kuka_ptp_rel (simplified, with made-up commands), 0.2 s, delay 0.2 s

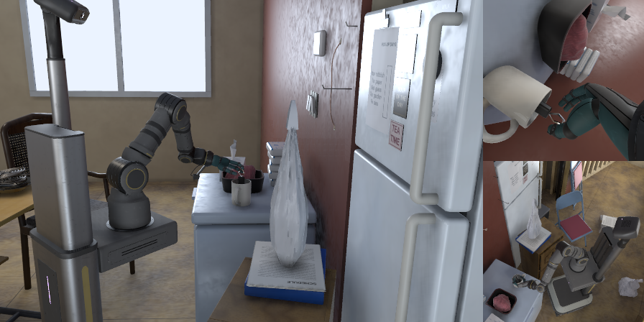R joints 5 36 31 109 -114 72 58, 563 -1 983, 21 -92 -34, 98 22 1, 37, tips 13 15 105, 18 65 106, 3 65 105. Torso joints 554. Camera -647 -1139 1465, 71 66 -25, 68 -73 1

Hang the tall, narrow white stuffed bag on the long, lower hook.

PTP_REL {A1 4.75, A2 -8.54, A3 2.06, A4 3.69, A5 8.03, A6 -5.74, A7 1.48}
GRIP(59.6)
